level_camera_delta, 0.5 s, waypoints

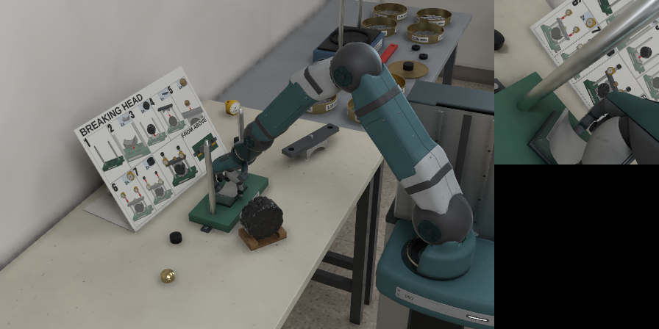R -100 971 1330, 9 99 13, -88 1 48, 34, tips 14 12 124, 14 77 125, 7 44 63. Base. Camera 1013, -3 56 83, 100 5 0

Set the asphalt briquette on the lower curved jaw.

R500500500500500500505t500497501i501506500m500499510 B500500500
